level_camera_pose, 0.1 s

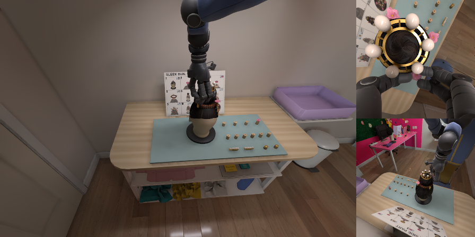R 96 373 551, 8 99 -9, 42 -12 -90, 10, tips 0 -18 158, 15 15 160, -15 14 160. Base. Camera 657, 0 66 75, 100 0 0
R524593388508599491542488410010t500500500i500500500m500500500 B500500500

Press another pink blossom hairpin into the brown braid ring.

R524595388508599491542488410000t500506496i500495498m500496499
